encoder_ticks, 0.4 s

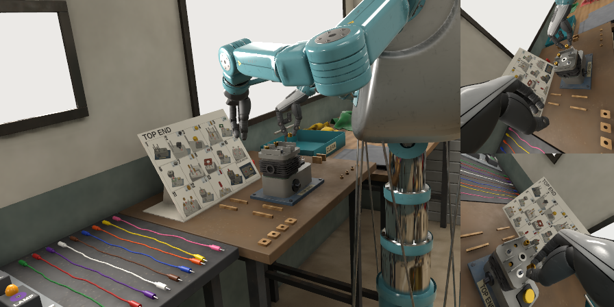R joints 26 15 -62 122 -2 -100 56, 347 -20 208, 0 -1 -100, 99 14 0, 2, tips 15 33 124, 16 56 126, 7 45 63. L joints 27 67 -33 117 82 -60 -20, 390 269 276, 0 0 -100, -57 82 0, 18, tips 15 -30 124, 21 -63 126, 4 -63 126. Torso joints 510. Base. Camera 7 1194 498, 40 -88 -26, -92 -39 -10
2340,2216,1347,3439,2026,915,2681,2,15,33,124,16,56,126,7,45,63,2360,2813,1677,3385,2979,1361,1821,18,15,-30,124,21,-63,126,4,-63,126,510,0,0,2048

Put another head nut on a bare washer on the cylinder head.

2319,2226,1335,3408,2007,965,2691,0,17,44,121,18,46,122,7,45,63,2360,2813,1677,3385,2979,1361,1821,19,15,-30,124,21,-63,126,4,-64,126,510,0,0,2048
